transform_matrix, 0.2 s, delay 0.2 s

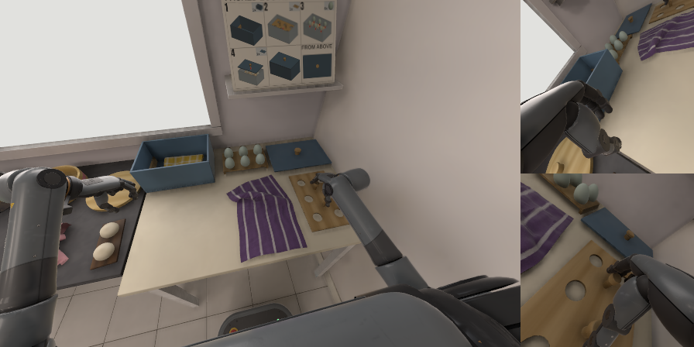R 526 -375 823, -1 0 -100, 100 2 -1, 96, tips 17 -22 117, 29 110 122, 6 112 122, -18 112 118. L 538 369 956, -1 0 -100, -76 64 0, 44, tips 16 -16 124, 26 -77 125, 6 -77 124, -13 -40 67. Base. Camera 128 -16 1456, 66 -14 -74, -20 -98 0
right matrix: -0.016 1.000 -0.011 0.526 1.000 0.016 0.005 -0.375 0.005 -0.011 -1.000 0.823; gripper: 0.096; thumb: 0.017 -0.022 0.117; index: 0.029 0.110 0.122; middle: 0.006 0.112 0.122; ring: -0.018 0.112 0.118
left matrix: -0.644 -0.765 -0.006 0.538 -0.765 0.644 -0.005 0.369 0.007 0.001 -1.000 0.956; gripper: 0.044; thumb: 0.016 -0.016 0.124; index: 0.026 -0.077 0.125; middle: 0.006 -0.077 0.124; ring: -0.013 -0.040 0.067
base: 0.000 0.000 0.000

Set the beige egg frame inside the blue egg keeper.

right matrix: -0.014 1.000 -0.014 0.525 1.000 0.014 0.005 -0.375 0.005 -0.014 -1.000 0.822; thumb: 0.016 -0.009 0.122; index: 0.029 0.099 0.126; middle: 0.006 0.109 0.122; ring: -0.017 0.105 0.121
left middle: 0.006 -0.077 0.125
base: 0.000 0.000 -0.001
